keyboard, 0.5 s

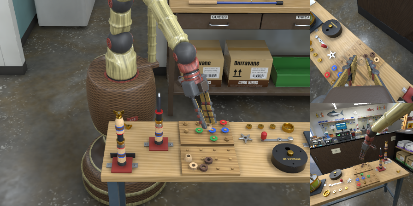R 202 973 1217, 33 89 -32, -69 0 -72, 30. Base. Camera 1153, 0 59 81, 100 0 0

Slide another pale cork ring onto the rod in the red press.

> a68 r92 w25 e14 x8
